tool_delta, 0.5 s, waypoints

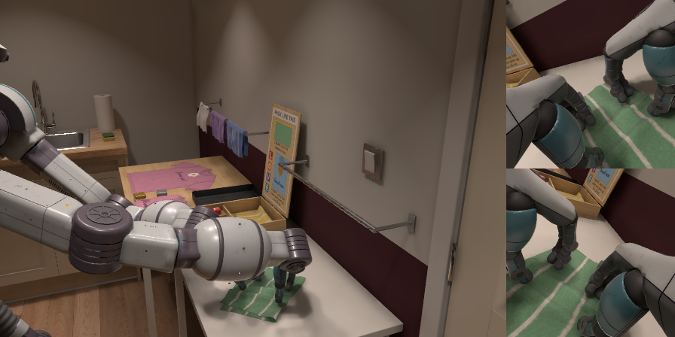R 72 720 1063, -14 99 10, 29 -5 96, 39, tips 21 28 153, 30 87 154, 6 88 154. L -21 717 1115, 15 99 -6, -68 6 -73, 39, tips 21 -29 153, 30 -88 154, 6 -88 154. Base. Camera 1543, 0 31 95, 100 1 0

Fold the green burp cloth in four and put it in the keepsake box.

R500500504500500500501t500500500i500500500m500499500 L500500508t500500500i500500500m500500500
